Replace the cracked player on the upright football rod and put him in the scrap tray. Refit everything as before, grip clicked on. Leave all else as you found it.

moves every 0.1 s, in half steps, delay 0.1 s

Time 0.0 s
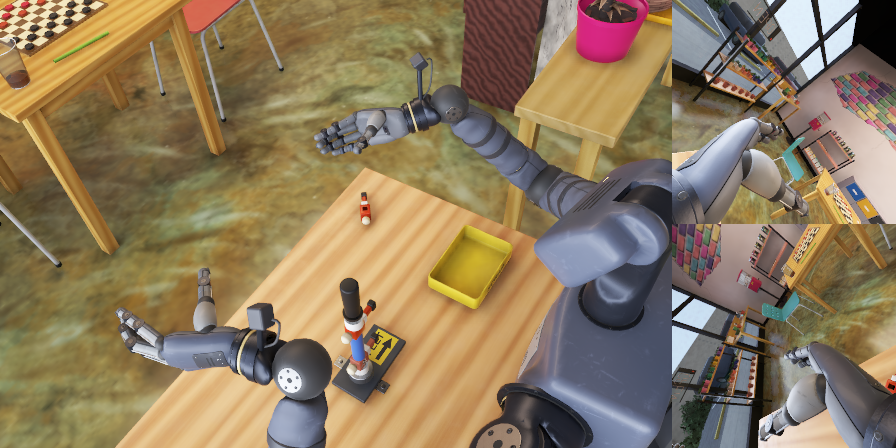C549 R484698468427501432436535569096t515488623i521606624m504606625r487607622l472604602e591749477 L427670368450504587587498550096t515512623i521394624m504394625r487393622l472396602e465733293

hold
Rm500498500
Ri498500500m500481499r500489501l500498501
Ri496500500m500456485r500458494l502476507
Ri495500500m502445462r502437467l506446496
Rm502460457r503450448l507439468
Ri498500500m502483469l505462455
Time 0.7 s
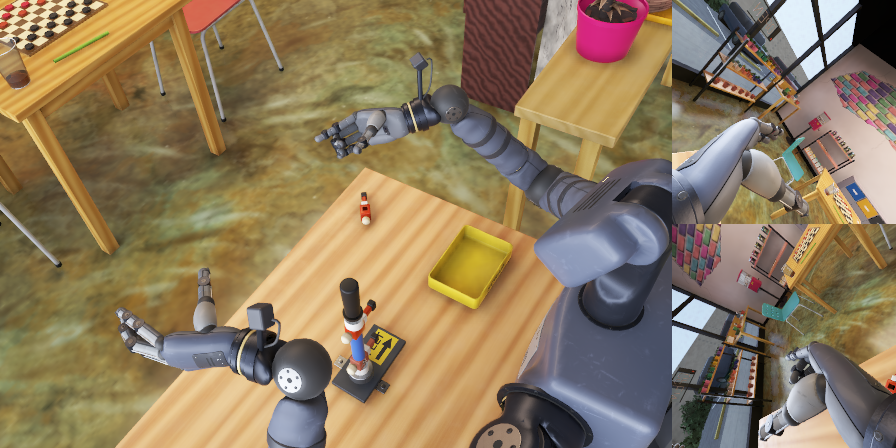C549 R484698468427501432436535569073t515488623i516605624m505547591r489543590l477549597e591749477 L427670368450504587587498550096t515512623i521394624m504394625r487393622l472396602e465733293

Rl501489465
Rm500499494l500500486
Rm500500496r500501495l501500495
R500498500l501501497
R501494496496498501500r500500498l501500498
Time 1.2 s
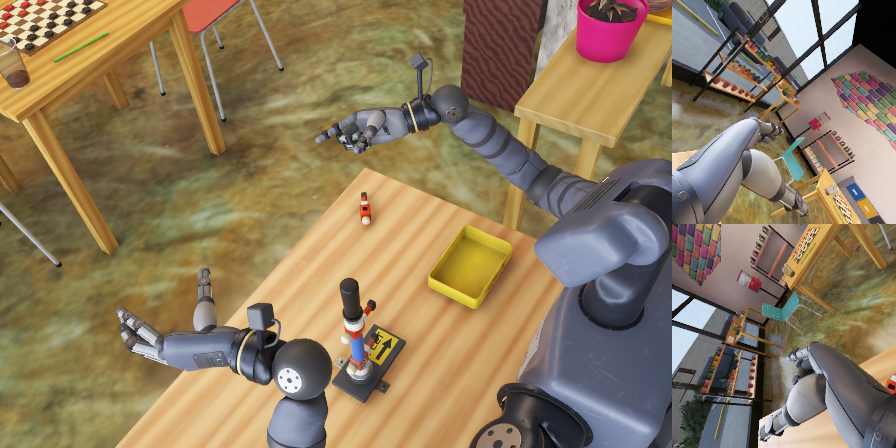C549 R484698468427501432436535569072t515488623i515605624m506544575r490540567l479538561e591748477 L427670368450504587587498550096t515512623i521394624m504394625r487393622l472396602e465733293

R501488490492498503500r500500499l500501499e500496502
R500478486487496504500e499492506
R503468480481494505500e499488508
R504462474475490507500e495488507
R506452469471488508500e495486507
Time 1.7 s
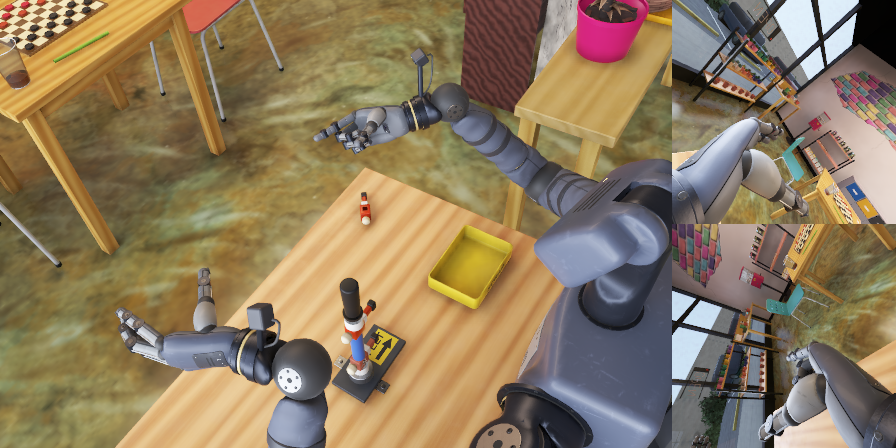C549 R485691464431488429431541560072t515488623i515606624m506544575r490540566l479539560e590746478 L427670368450504587587498550096t515512623i521394624m504394625r487393622l472396602e465733293

R509444467465486507500e495484509
R511438463459484506500e494480511
R514434459453480506500e494478511
R518428458449476503500e494476513
R524424457443474500500e494472513
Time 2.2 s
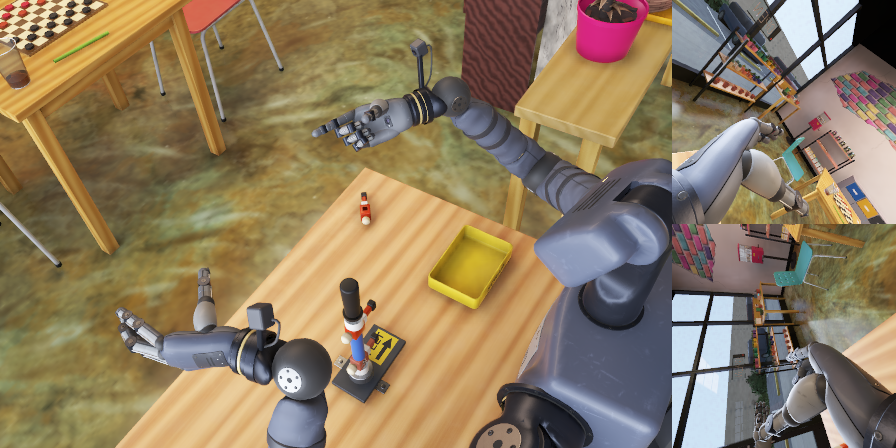C549 R488673454444455430421555528072t515488623i515606624m506544575r490540566l479539560e589741481 L427670368450504587587498550096t515512623i521394624m504394625r487393622l472396602e465733293

R528422457440470496500e496470516
R530422458436466493500e496466516
R531422462431462489500e494470513
R533422464428458482500e494466513
R535424466426454478500e496466514
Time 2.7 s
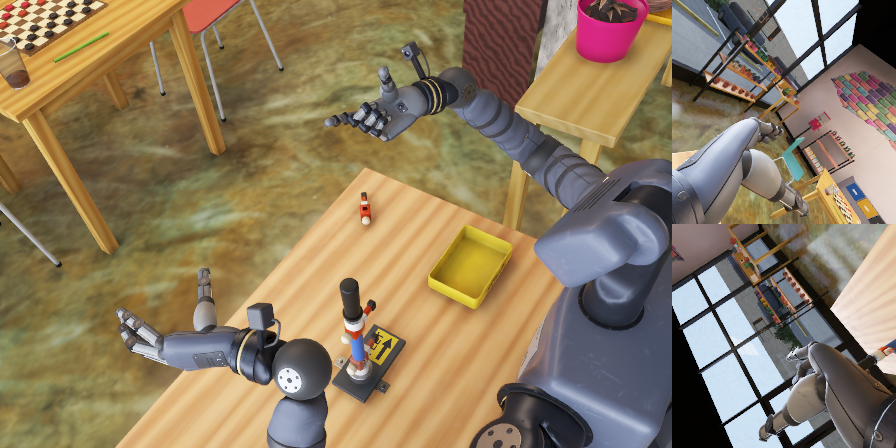C549 R497650444458422454427560466072t515488623i515606624m506544575r490540566l479539560e587732485 L427670368450504587587498550096t515512623i521394624m504394625r487393622l472396602e465733293

R537428469425450474500e500462514
R534434470424446467500e502460514
R532438474423444461500e500460512
R529442478421440455500e501460510
R525448477422438453500e503460510
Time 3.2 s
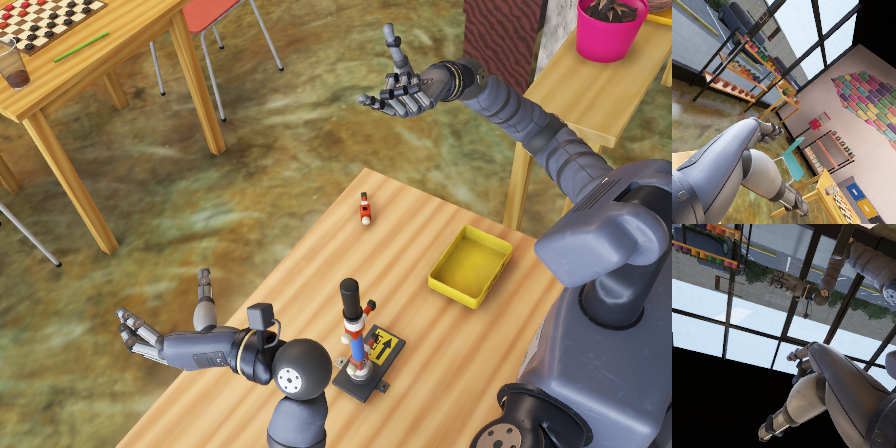C549 R505632437444418492477525406072t515488623i515606624m506544575r490540566l479539560e588720489 L427670368450504587587498550096t515512623i521394624m504394625r487393622l472396602e465733293

R521454481422436449500
R519460480421436445500
R517466482421436441500
R513474482421436441500
R510478483420436439500
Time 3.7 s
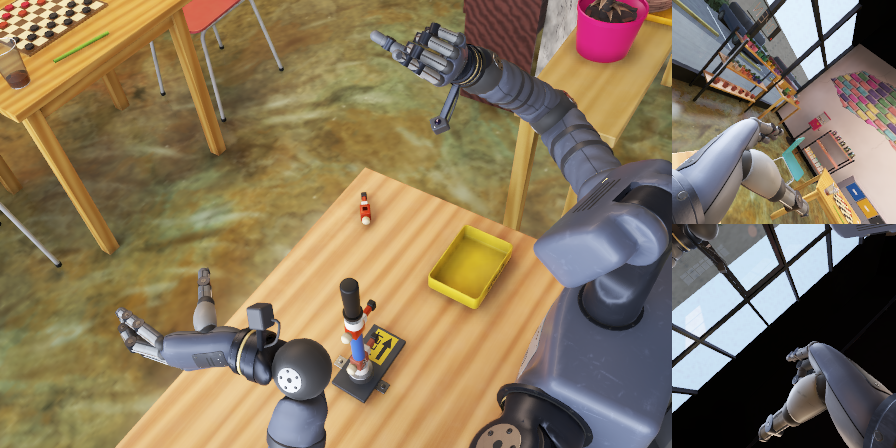C549 R508623433411454498527450417072t515488623i515606624m506544575r490540566l479539560e591708492 L427669368450504587587498550096t515512623i521394624m504394625r487393622l472396602e465733293

R506484485418438436500
R504488488418440436500e516462504
R495492491418448438500e516458500
R480496497423462441500e506454499
R464506501435478443500e492458497
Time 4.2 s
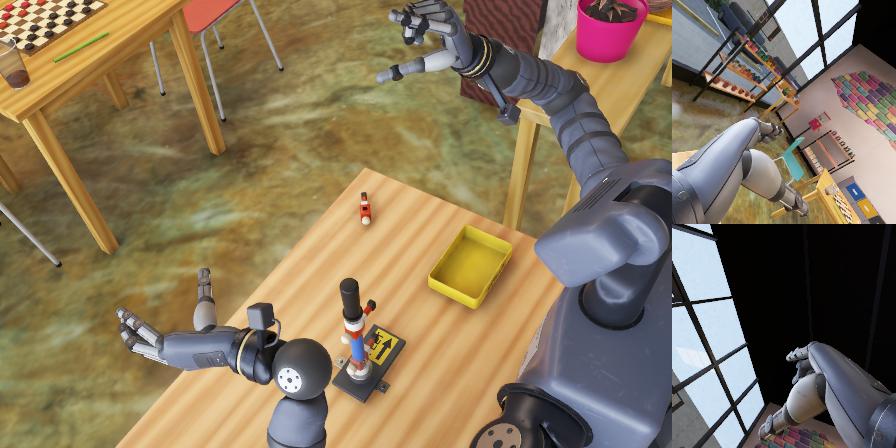C549 R508622429405494471512402484072t515488623i515606624m506544575r490540566l479539560e594700492 L427670368450504587587498550096t515512623i521394624m504394625r487393622l472396602e465733293

R454518500447492442500
R452532495456498441500
R459542492461500442500
R467552487468502441500e491452491
R478560485474506442500e495450489
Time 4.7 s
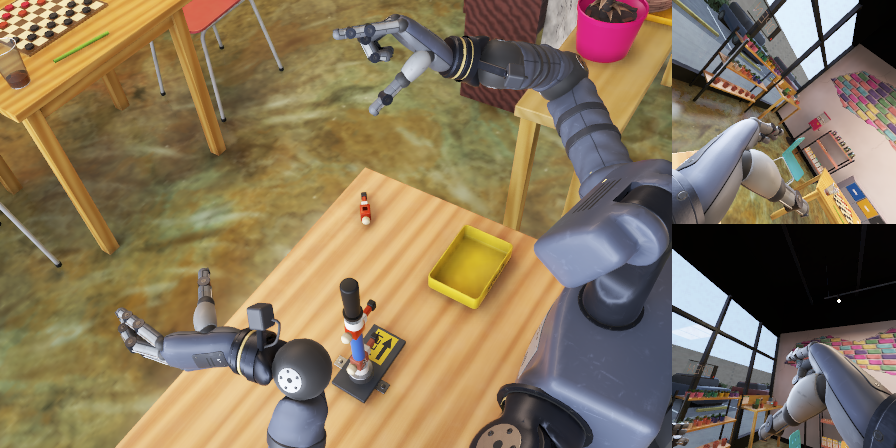C549 R496633427414530460456416532072t515488623i515606624m506544575r490540566l479539560e590685490 L427670368450504587587498550096t515512623i521394624m504394625r487393622l472396602e465733293

R488564484478508442500e495454489
R496566481482506443500e496456487
R506566483485506445500e498458486
R514562486489508448500e500460486
R522558487493508451500e500462486
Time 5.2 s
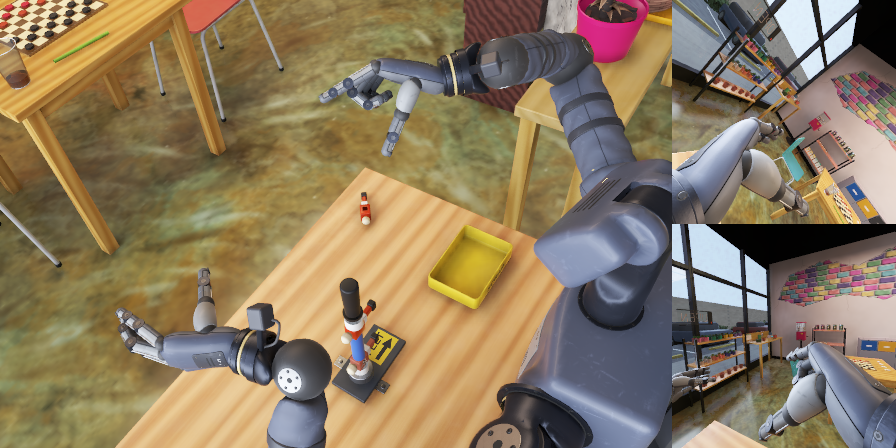C549 R496650423432560457427451547072t515488623i515606624m506544575r490540566l479539560e590676488 L427670368450504587587498550096t515512623i521394624m504394625r487393622l472396602e465733293

R526554487496508455500e500466488
R528548488497508459500e500468488
R530540490499508464500e502472488
R531534492498508467500e502476488
R529530494500506472500e501480490
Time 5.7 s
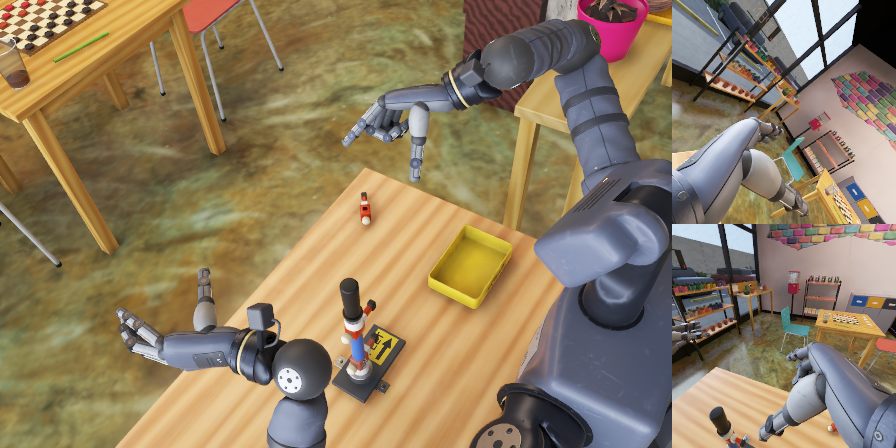C549 R505665420458580458418486555072t515488623i515606624m506544575r490540566l479539560e590666484 L427670368450504587587498550096t515512623i521394624m504394625r487393622l472396602e465733293

R525524495501504476500e501482492
R521518497501504480500e501486494
R516514498500502486500e501488494
R512508500501502490500
R508504499
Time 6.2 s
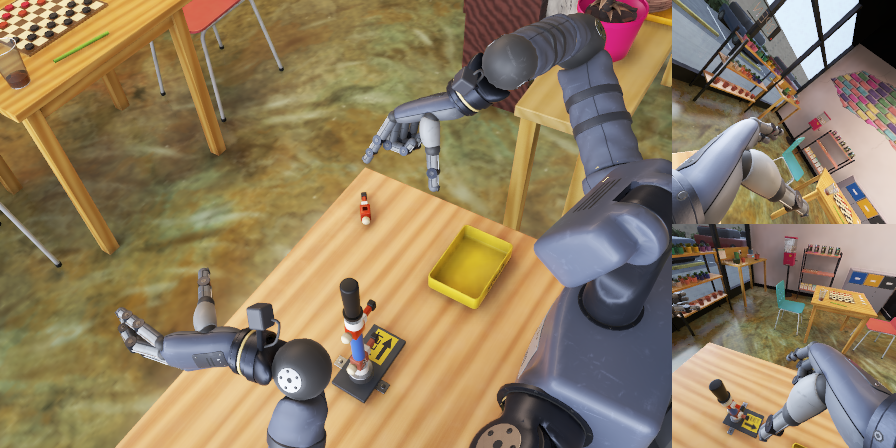C549 R510669419470586459418499558072t515488623i515606624m506544575r490540566l479539560e591663483 L427670368450504587587498550096t515512623i521394624m504394625r487393622l472396602e465733293

R502502498500500498500
R500500500
hold
hold
R490510485t500505501i500495501
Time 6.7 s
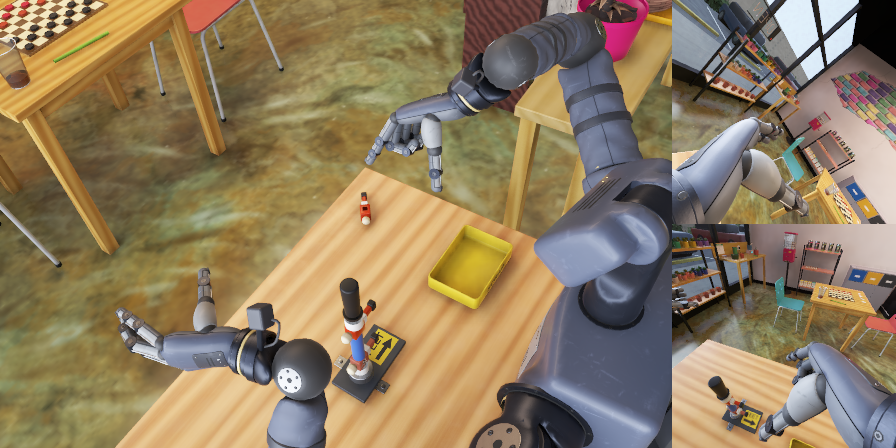C549 R511670419471587459419500558072t515488623i515606624m506544575r490540566l479539560e591663482 L427670368450504587587498550096t515512623i521394624m504394625r487393622l472396602e465733293

R478524467t500512501i500489501
R464536451t500512501i500488501
R456544441t500513500i500486500
R454546435500502500500t500512500i500487500
R455548433t500505500i500495500l500500499e436482465
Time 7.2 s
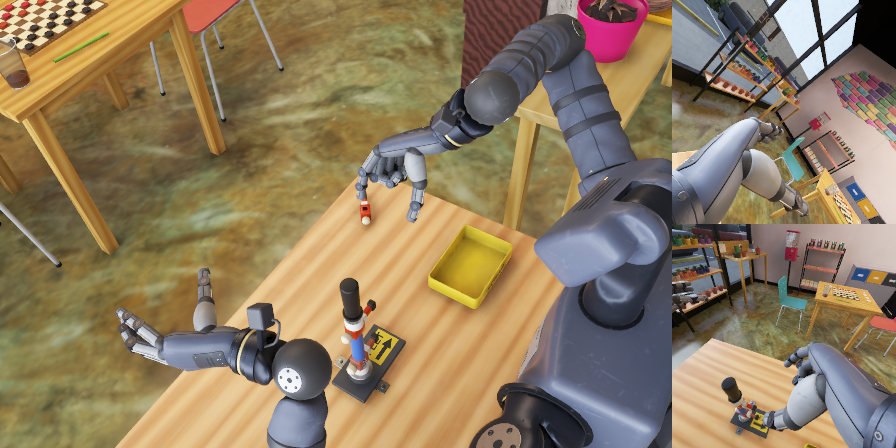C549 R502678408471587459419500558047t515504624i515588625m506544575r490540566l479539560e581661479 L427670368450504587587498550096t515512623i521394624m504394625r487393622l472396602e465733293

R456546435t501517499i501484499m500500497r500500498l500500498
R460542440t500502500i500497500m500500499r500500499l500500499
R468534453t501516498i501484498m500500498r500500498l500500499
R478524469t499496500i499506500m500500502r500500501l500500501
R490512485
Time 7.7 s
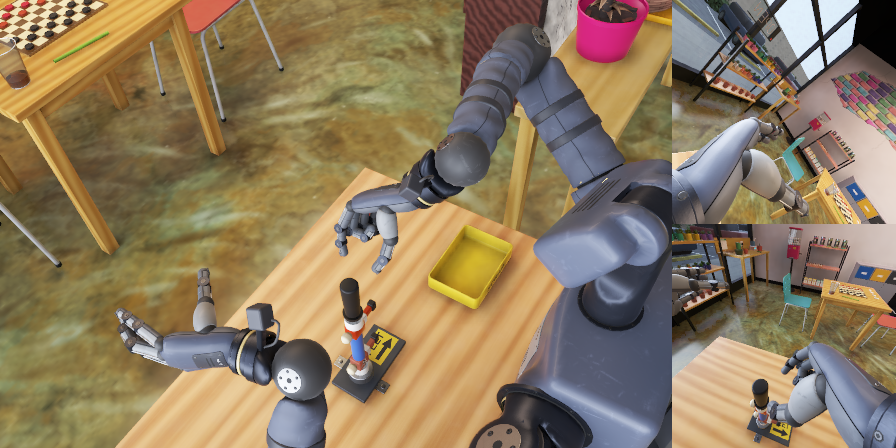C549 R491690393471587460419500559023t516519624i516573624m506544573r490540565l479539559e562658469 L427670368450504587587498550096t515512623i521394624m504394625r487393622l472396602e465733293

hold
R500500500
hold
R500502500t500505500i500495500
R497514494t500506500
R492526487t500506500i500495500
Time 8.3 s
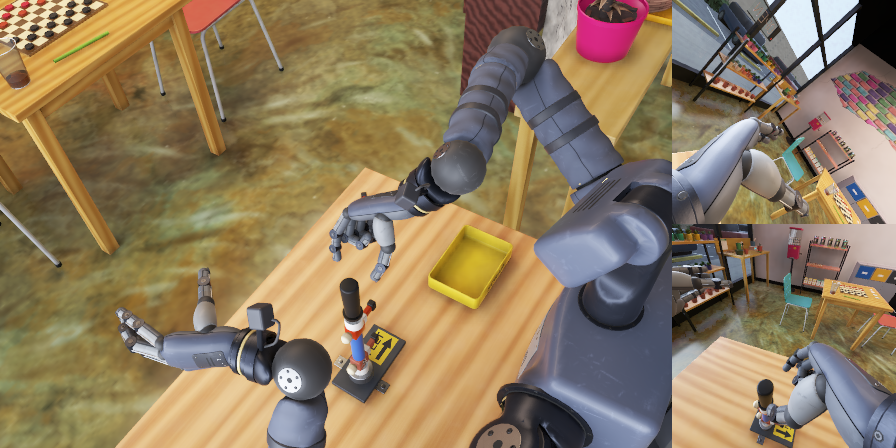C549 R491691392471587460419500559032t515514624i515579625m506544575r490540566l479539559e561658468 L427670368450504587587498550096t515512623i521394624m504394625r487393622l472396602e465733293

R489536480t500504500i500495500
R489540480t500503500
R490536483t500503500i500496500e481504489
R492526487t500503500i500496500
R497514494t500504500
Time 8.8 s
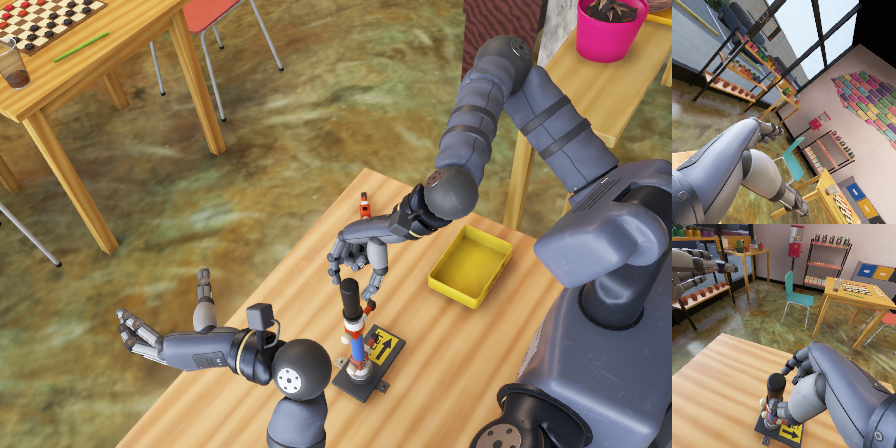C549 R488699388471587460419500559024t515520624i515574625m506544575r490540566l479539559e556660466 L427670368450504587587498550096t515512623i521394624m504394625r487393622l472396602e465733293

Rt500504500i500497500
Rt500504500i500496500
Rt500504500
Rt500504500i500496500
Rt500499500i500497500
